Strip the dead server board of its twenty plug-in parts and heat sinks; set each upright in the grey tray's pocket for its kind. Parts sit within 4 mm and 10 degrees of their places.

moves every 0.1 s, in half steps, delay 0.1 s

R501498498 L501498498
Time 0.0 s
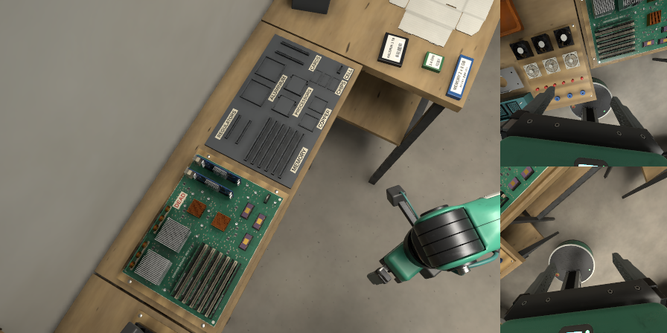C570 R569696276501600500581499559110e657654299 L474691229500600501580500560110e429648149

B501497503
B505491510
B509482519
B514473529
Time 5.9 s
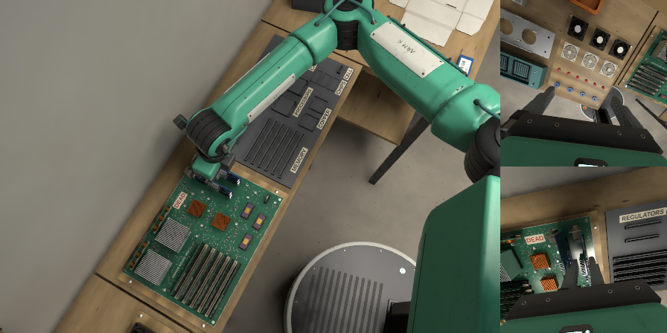C570 R480734334500600500548500588011e551670394 L457691201500600500527500596110e499649119

R503498500500500500500
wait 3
R503492500
R503486500
R503484500
R503478500
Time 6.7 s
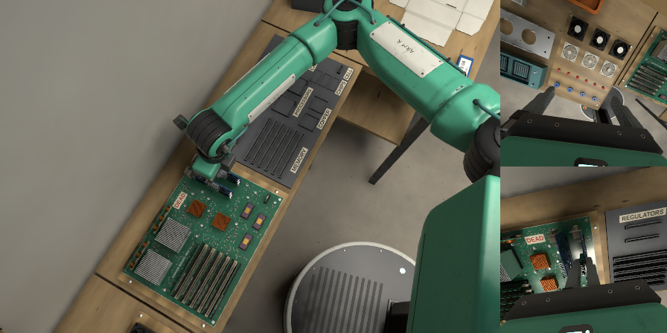C570 R480733334500600500548500588011e551670395 L456691201500600500527500596110e499649119

R503470500
R502456501
R500440500
R503432503
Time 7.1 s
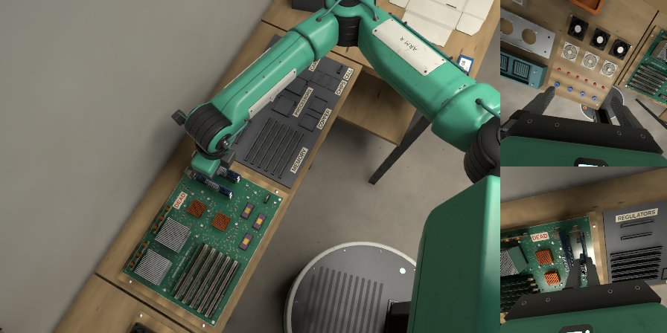C570 R480725334500600500548500588011e551666395 L457691201500600500527500596110e499649119

R508442512
R517462527
R532480555
R546488582
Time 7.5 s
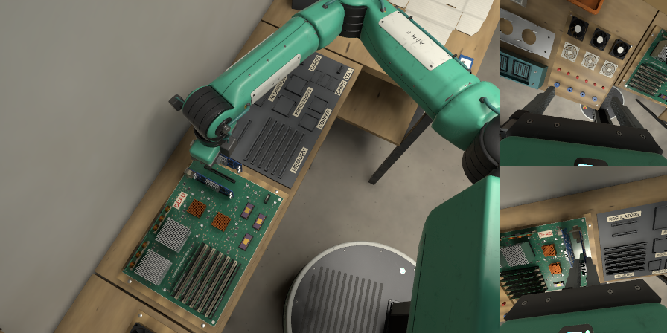C570 R483715339500600501548499588011e557662399 L457691201500600500527500596110e499649119

R551494595
R554496597
R554498597
R553500596
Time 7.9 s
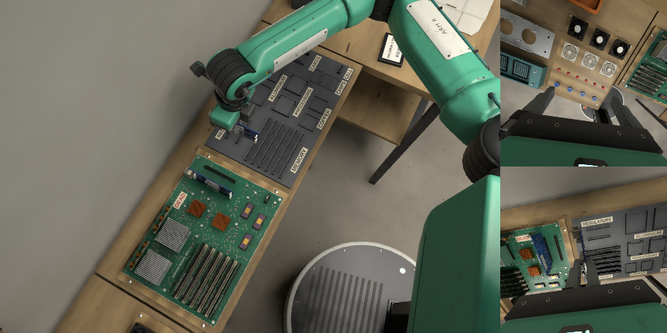C570 R492714357500600500548500588011e572660406 L457691201500600500527500596110e499649119

R553498599
R553496596
R553498596e579480511
R554498597
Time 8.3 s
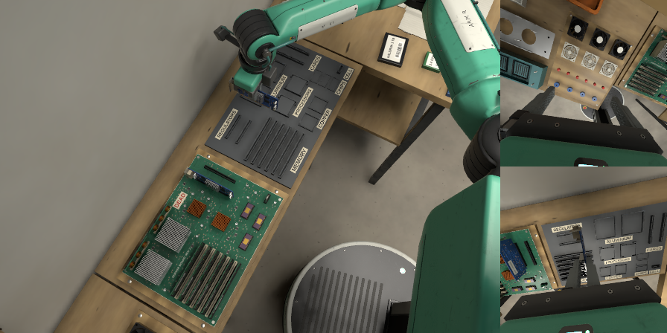C570 R505714381500600500548500588011e596656411 L457691201500600500527500596110e499649119

R554496597
R554498597
R551500595
R551504595
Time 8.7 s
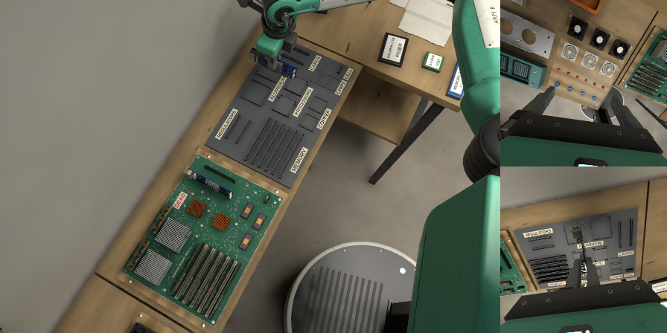C570 R517714403500600500548500588011e611654411 L457691201500600500527500596110e499649119

R549522588
R544544576502502501500
R532564555
R518572531
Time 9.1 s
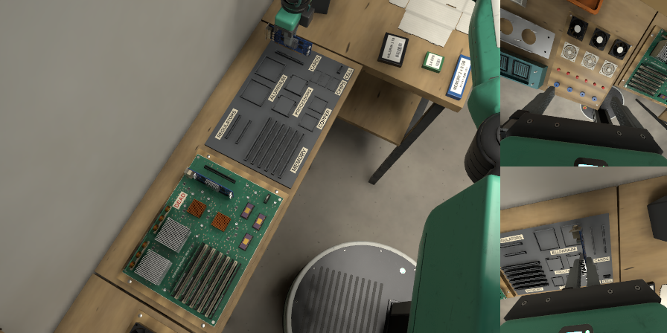C570 R526719420500600500548500588011e618653410 L457691201499600500527500596110e499649119

R508556512
R503532503
R503512497
hold
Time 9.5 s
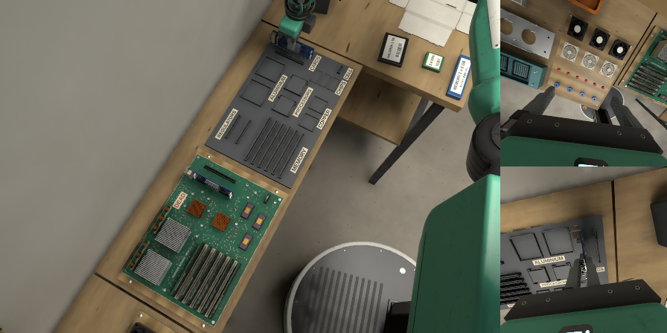C570 R529733424500600500548500588011e618654410 L457691201500600500527500596110e499649119

R501498498
hold
hold
R500500497
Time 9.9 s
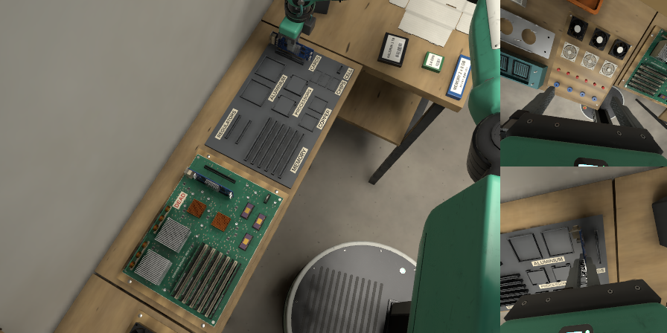C570 R529733424500600500548500587011e618654410 L457691201500600500527500596110e499649119

R497504497
R498504499
hold
hold
